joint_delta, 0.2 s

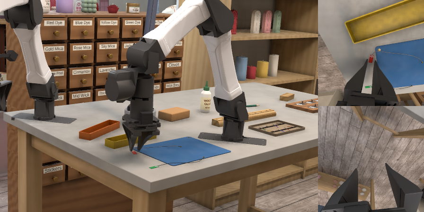R joints 0 28 72 83 90 2, 400 -296 115, -4 0 -100, 3 100 0, 75. L joints 37 21 103 56 90 70, 301 64 18, -1 1 -100, -53 85 1, 18. Camera 1592 392 432, -95 -20 -22, -22 98 5

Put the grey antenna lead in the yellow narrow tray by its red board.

L501507506487500501500
